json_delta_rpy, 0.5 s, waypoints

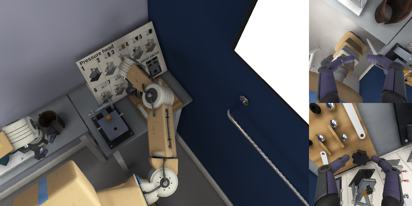R 506 -381 882, 0 0 -100, 34 94 0, 56, tips 0 -36 146, 0 36 147. L 367 75 1025, 0 0 -100, 70 -71 0, 27, tips 0 22 130, 0 -21 131. Base. Camera -68 -207 2080, 37 -17 -91, -42 -91 0

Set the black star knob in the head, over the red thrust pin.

{"right": {"position": {"x": 0.0, "y": -0.2, "z": 0.1}, "grip": 0.30, "thumb": {"thumb_x": 0.0, "thumb_y": 8.3, "thumb_z": 0.1}, "index": {"index_x": 0.0, "index_y": -9.1, "index_z": 0.3}}, "left": {"position": {"x": 0.0, "y": -0.1, "z": 0.0}, "thumb": {"thumb_x": 0.0, "thumb_y": -0.2, "thumb_z": 0.0}, "index": {"index_x": 0.0, "index_y": 0.3, "index_z": -0.1}}}
